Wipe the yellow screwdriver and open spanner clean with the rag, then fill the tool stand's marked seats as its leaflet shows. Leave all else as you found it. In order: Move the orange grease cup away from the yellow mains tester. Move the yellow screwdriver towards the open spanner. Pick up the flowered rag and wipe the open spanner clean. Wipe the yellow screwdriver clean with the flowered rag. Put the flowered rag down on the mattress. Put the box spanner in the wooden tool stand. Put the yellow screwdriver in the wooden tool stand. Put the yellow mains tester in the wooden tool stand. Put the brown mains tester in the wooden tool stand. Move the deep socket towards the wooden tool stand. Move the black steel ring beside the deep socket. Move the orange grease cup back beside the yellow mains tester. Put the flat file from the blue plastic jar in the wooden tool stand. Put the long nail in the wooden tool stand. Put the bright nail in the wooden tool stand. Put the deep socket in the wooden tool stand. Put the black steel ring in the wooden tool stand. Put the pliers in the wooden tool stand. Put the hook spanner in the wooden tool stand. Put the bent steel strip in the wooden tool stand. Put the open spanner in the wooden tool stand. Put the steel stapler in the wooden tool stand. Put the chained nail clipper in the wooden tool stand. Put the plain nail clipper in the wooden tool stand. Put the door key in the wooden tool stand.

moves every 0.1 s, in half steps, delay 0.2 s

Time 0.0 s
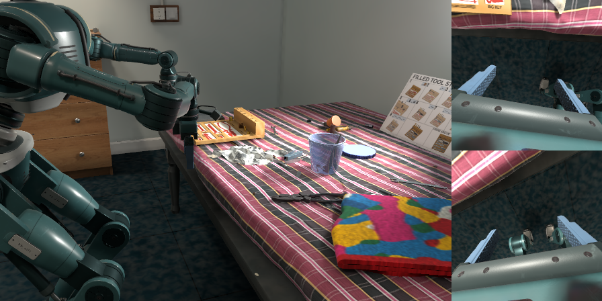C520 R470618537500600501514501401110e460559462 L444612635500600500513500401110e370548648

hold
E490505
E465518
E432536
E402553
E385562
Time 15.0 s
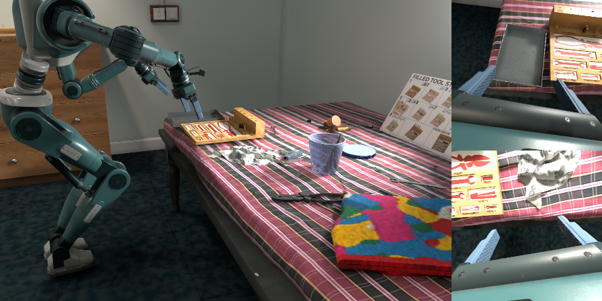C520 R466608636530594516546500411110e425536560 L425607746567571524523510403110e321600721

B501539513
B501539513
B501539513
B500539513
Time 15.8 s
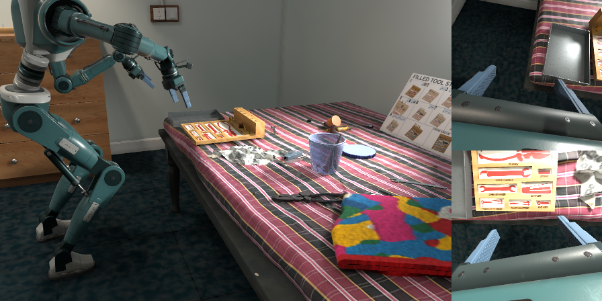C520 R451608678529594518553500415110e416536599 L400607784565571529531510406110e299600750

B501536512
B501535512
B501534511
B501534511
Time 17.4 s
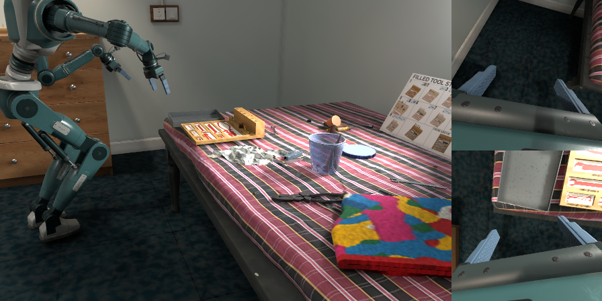C520 R421608740526594522563500423110e396536655 L358607839561571537543510410110e262600792

B501520506
B500519506
B500518506
B501516506
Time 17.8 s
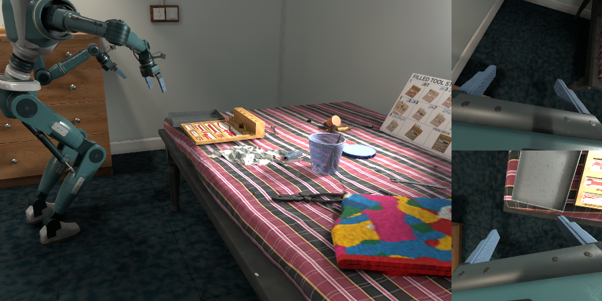C520 R414608751526594522565500424110e391536667 L349607848560571538545510411110e253600800

B501515505
B500513504
B500512504
B500511504
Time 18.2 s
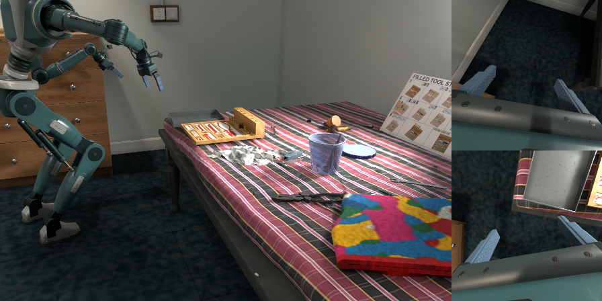C520 R409608759526594523566500425110e388536674 L343607855559571539546510412110e248600805

B500509503
B500508502
B501507502
B501505502
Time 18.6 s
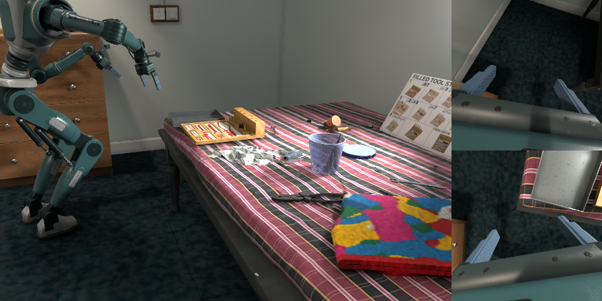C520 R407608763525594523567500426110e386536678 L339607858559571539547510412110e245600807

B500503502
B500502501
hold
hold
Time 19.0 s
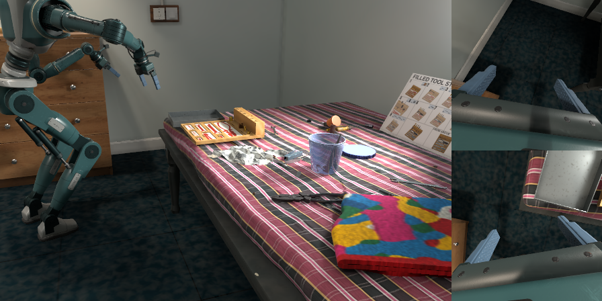C520 R405608765525594523568500426110e385536681 L337607860558571540547510413110e243600809

hold
hold
hold
B503501499
B513503498
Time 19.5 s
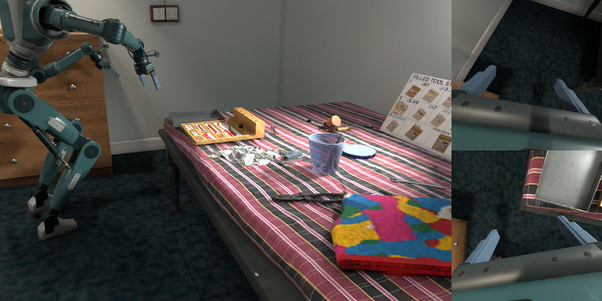C520 R405608765525594523568500426110e385536681 L337607860558571540547510413110e243600809

B527506495
B540508493
B550510491
B556511490
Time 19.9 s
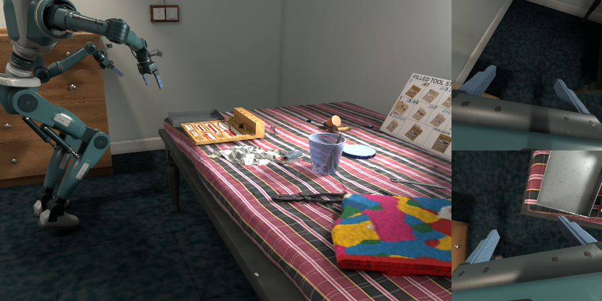C520 R410608770526594523567500426110e388536684 L343607866559571539547510412110e247600814

B559512489
B557512489
B551511490
B543509492
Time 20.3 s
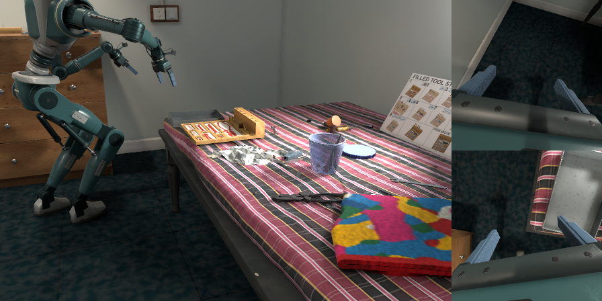C520 R426608786526594522564500423110e401536700 L362607884560571537544510411110e264600834

B532506494
B518503496
B506501499
B505500500
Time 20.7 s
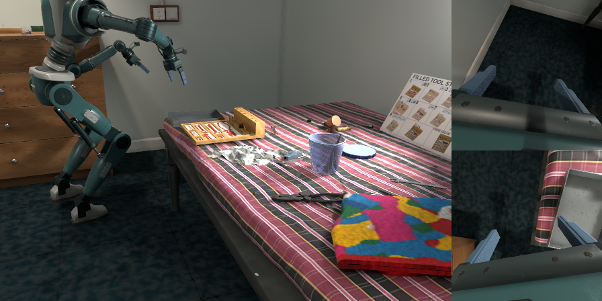C520 R438608797526594521563500422110e412536714 L376607897561571536542510410110e279600852

B512500500
B522500500
B530500501
B538500501
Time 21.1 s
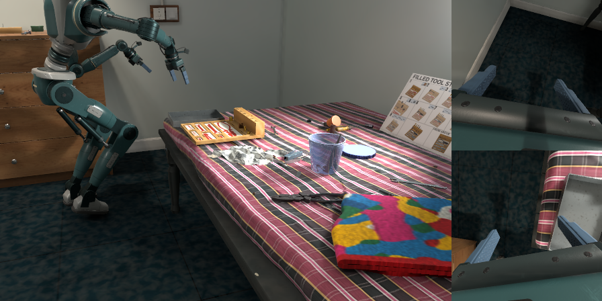C520 R442608800527594521563500422110e416536717 L380607900561571536542510410110e283600855

B544500501
B550500500
B555500500
B560500501
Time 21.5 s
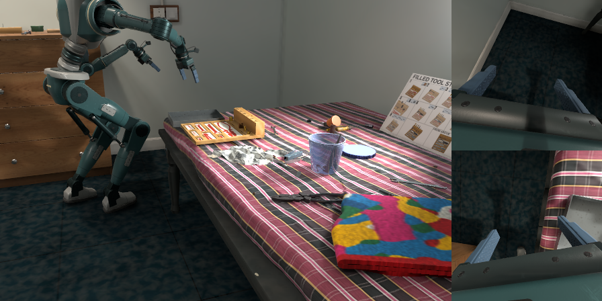C520 R456608812527594521563500422110e431536729 L394607912561571536542510410110e297600867

B563501501
B566501501
B568500501
B570500501
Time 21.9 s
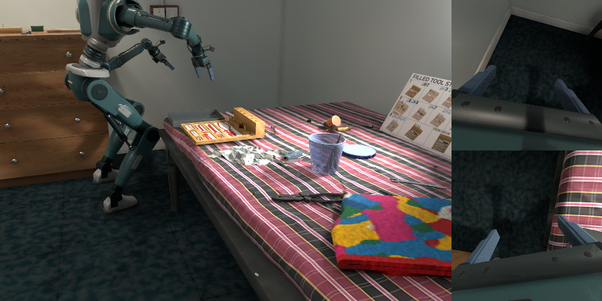C520 R478608830527594521563500422110e452536747 L416607929561571536542510410110e319600884

B570500500
B569500500
B567500501
B565500501
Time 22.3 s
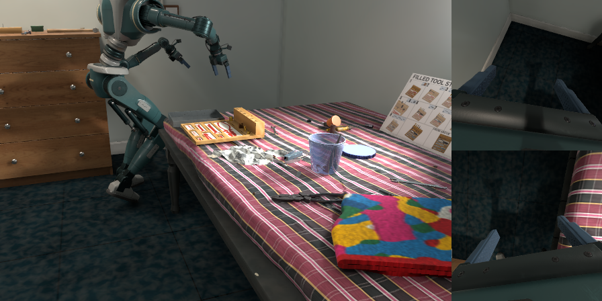C520 R502608850526594521563500422110e477536767 L440607949561571536542510410110e343600904

B562500501
B558500501
B553500501
B547500500
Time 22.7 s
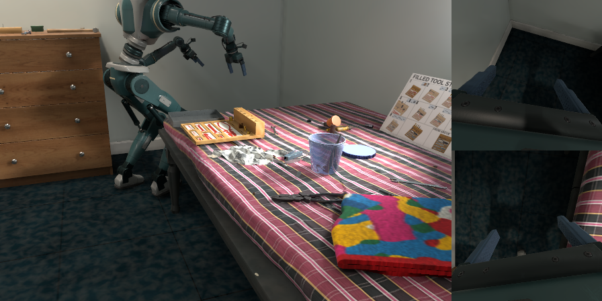C520 R523608868526594522563500423110e498536784 L461607967561571536542510410110e364600921

B541500500
B534500500
B526500500
B519500500
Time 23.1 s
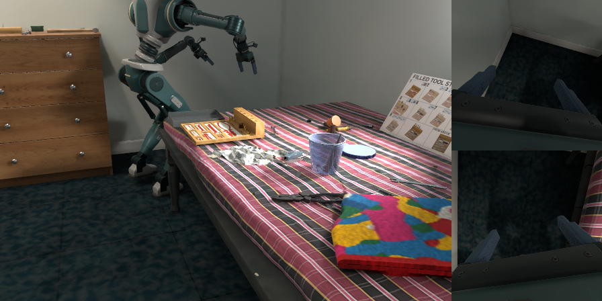C520 R538608880526594521563500423110e513536796 L475607978560571536542510410110e378600933

B511500501
B505500499
B507498492
B517496482
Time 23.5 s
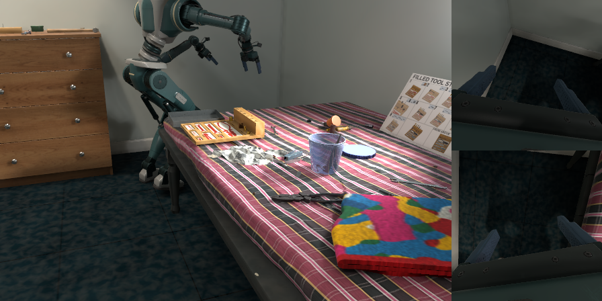C520 R542608883526594522563500423110e517536800 L480607982561571536542510410110e383600936

B529494471
B539491460
B547488451
B553486444
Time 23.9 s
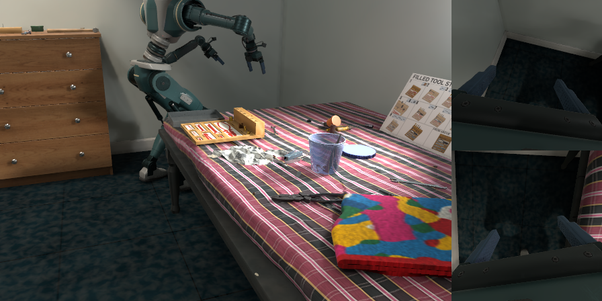C520 R553608876528594519557500418110e521536795 L499607980564571531535510407110e399600943

B558485439
B562484435
B563483433
B563483433
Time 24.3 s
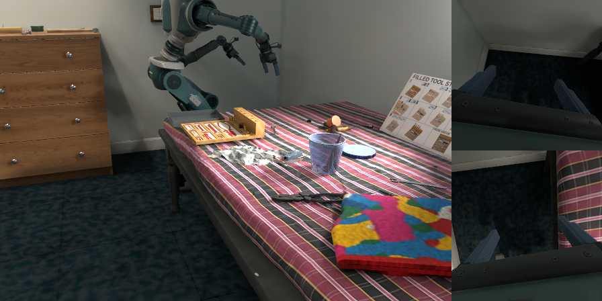C520 R575608859531594514540500409110e529536785 L541607971568571519517510402110e436600952

B560483436
B556485440
B551487446
B544489453
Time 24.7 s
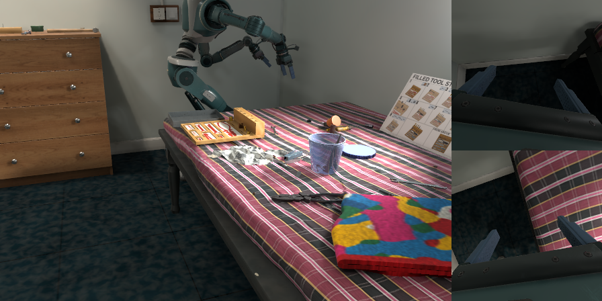C520 R595608835533594507522500402110e535536772 L584607952570571505497510401110e477600954

B535491463
B525494473
B515497484
hold
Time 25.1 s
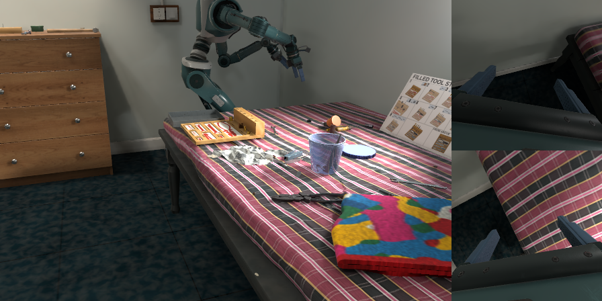C520 R604608820534594504511500401110e538536765 L606607937571571498486510401110e498600952

hold
B500500500 E499500
E488500
E464499
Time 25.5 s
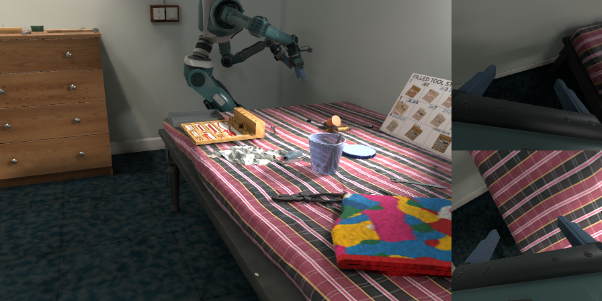C520 R605608818534594503509500400110e538536763 L609607935571571496484510402110e504600952

E431498
E399498
E376497
E366497
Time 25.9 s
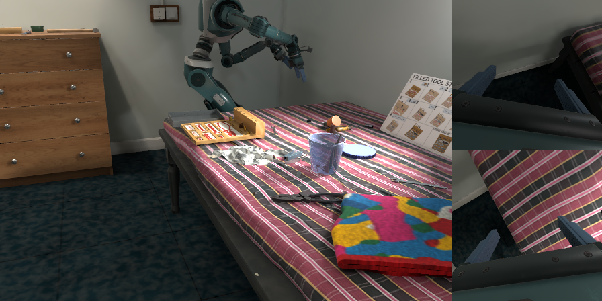C520 R606608818534594503509500400110e538536763 L609607935571571496484510402110e504600952

E371497
E391498
E423498
hold
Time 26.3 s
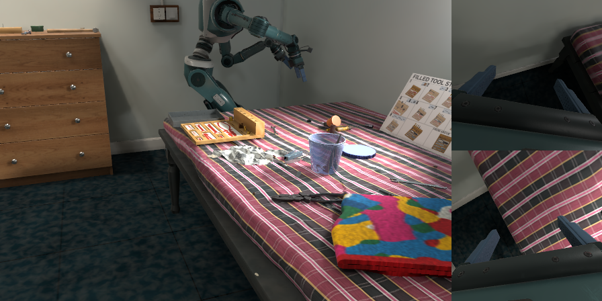C520 R606608818534594503509500400110e538536763 L610607935571571496484510402110e504600952

hold
hold
hold
hold
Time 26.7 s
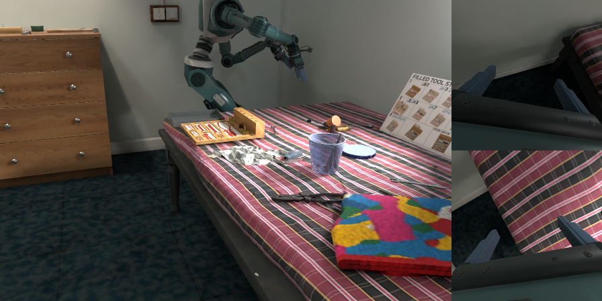C520 R606608818534594503509500400110e538536763 L610607935571571496484510402110e504600952

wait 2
B500500499
B500501496
B500503492
B501505488
B501507483
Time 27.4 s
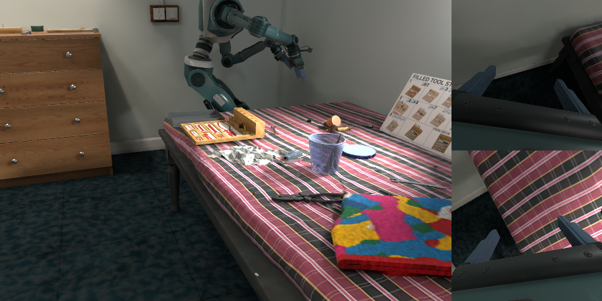C520 R605608817534594503508500400110e537536763 L610607934571571496484510402110e504600952

B501508478
B501509474
B502511470
B502513466
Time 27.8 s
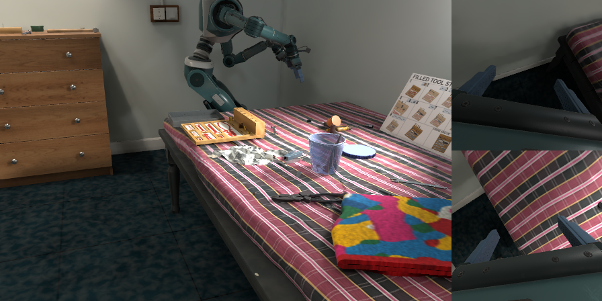C520 R602608814534594501503500400110e531536763 L612607931570571492479510403110e508600953

B502514461
B502515457
B502517454
B503519451
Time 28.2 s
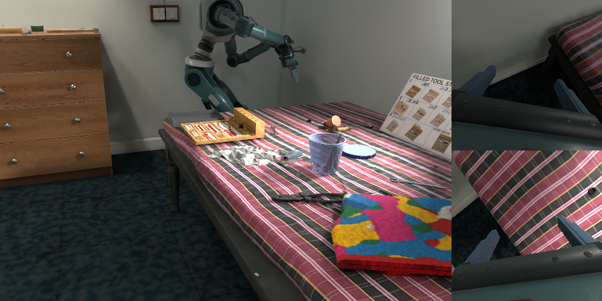C520 R593608807534594497491500400110e514536765 L617607921569571484467510406110e517600957

B503520446
B504521443
B504522440
B504523437
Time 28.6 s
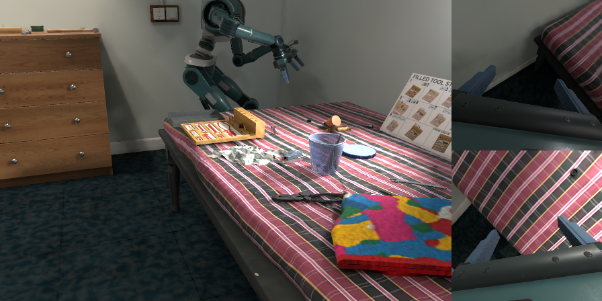C520 R582608800533594492478500403110e500536769 L621607910566571475455510411110e526600959

B504524433
B504525430
B504526428
B505527426
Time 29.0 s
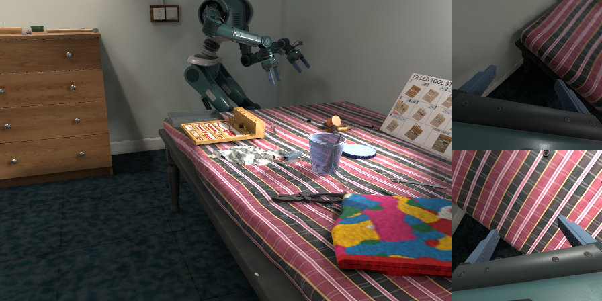C520 R562608793531594485457500410110e473536782 L625607891559571461437510423110e544600959

B505528424
B505529422
B505529420
B506529419
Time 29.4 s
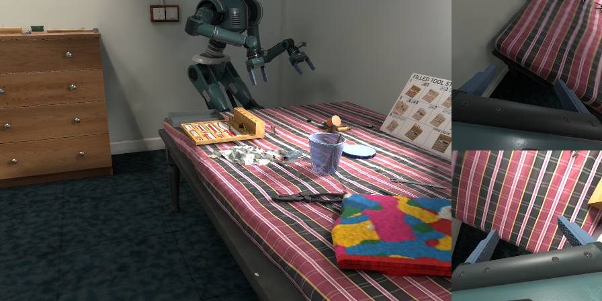C520 R540608790527594479437500422110e450536800 L624607871548571448421510440110e561600956

B506530417
B506531416
B506531415
B506531415
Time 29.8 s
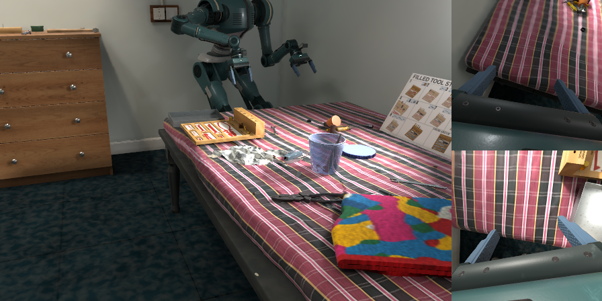C520 R515608792520594473420500441110e431536825 L617607850534571438408510462110e578600947

B505531414
B505531414
B506531415
B506531415
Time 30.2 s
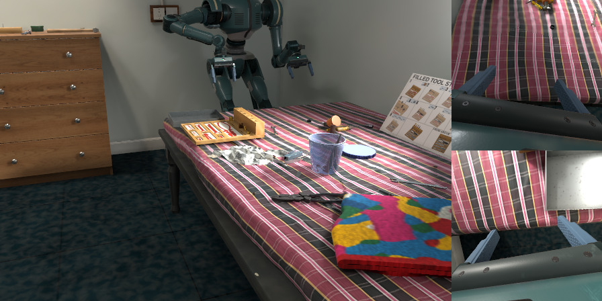C520 R492608801512594468407500464110e419536855 L605607830516571431401510487110e593600935

B506531416
B506530416
B506530417
B505530419
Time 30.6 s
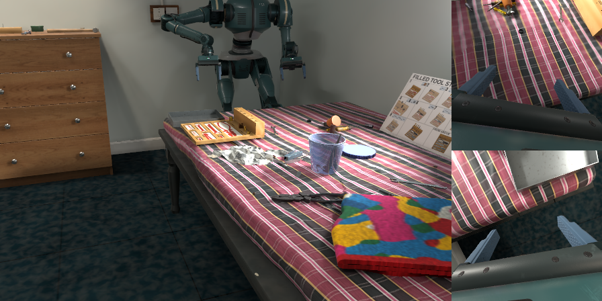C520 R472608816504594466401500489110e415536886 L589607815498571429401510513110e604600918

B505529421
B505528422
B505528423
B505527425
